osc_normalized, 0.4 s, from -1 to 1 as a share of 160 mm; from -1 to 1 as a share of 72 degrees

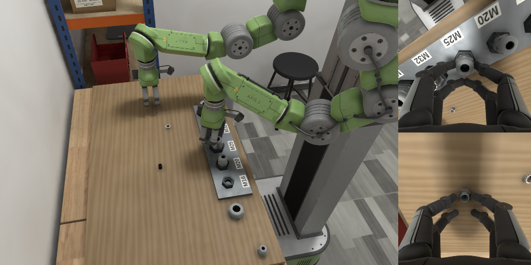R 539 -199 44, 0 0 -100, 0 100 0, 25, tips 18 -21 147, 18 20 147, -18 20 147, -18 -20 147. L 364 51 58, 0 1 -100, 51 86 1, 26, tips 19 21 146, 18 -21 146, -18 -6 141, -18 5 141. Base. Camera 547 740 832, -14 -68 -72, -98 19 1

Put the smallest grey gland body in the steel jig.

[0.000, 0.000, 0.000, 0.000, 0.000, 0.000, 0.61, 0.000, 0.000, 0.000, 0.000, 0.000, 0.000, 0.000, 0.000, 0.000, 0.000, 0.000, 0.000, -0.012, -0.016, -0.014, 0.000, 0.004, -0.158, 0.83, 0.002, -0.035, -0.029, 0.000, 0.042, -0.036, 0.000, 0.038, -0.033, 0.000, -0.039, -0.033, 0.000, 0.000, 0.000]
